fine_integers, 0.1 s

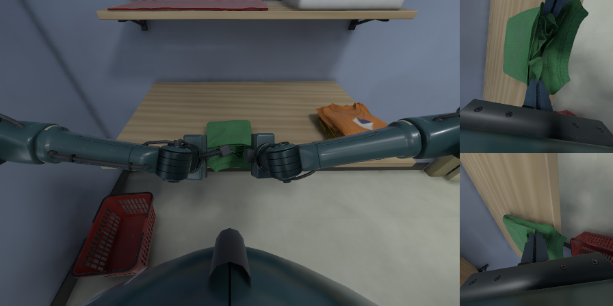R 502 -66 811, 75 18 -63, -64 -1 -77, 2. L 497 68 810, 75 -19 -64, -65 0 -76, 4. Base. Head 0 45. Camera 111 0 1199, 71 0 -71, 0 -100 0
50193,-6583,81065,-17264,15701,-6218,231,49673,6805,80970,-16755,18309,-9761,357,0,0,0,-4,7856

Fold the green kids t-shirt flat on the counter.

50192,-6584,80865,-17266,15695,-6218,363,49674,6805,80770,-16758,18316,-9750,504,4,0,0,-3,7854
